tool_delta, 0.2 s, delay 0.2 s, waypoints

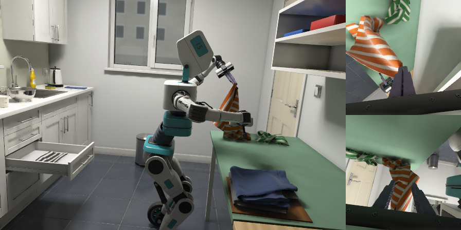R 421 382 1660, 8 37 93, -100 4 7, 50. L 450 150 1949, 46 61 -64, 80 -60 1, 2. Base. Camera 1353, 1 20 98, 100 -7 0

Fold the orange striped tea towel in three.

R504500499502498506500 L483505499498501497498 B500500500
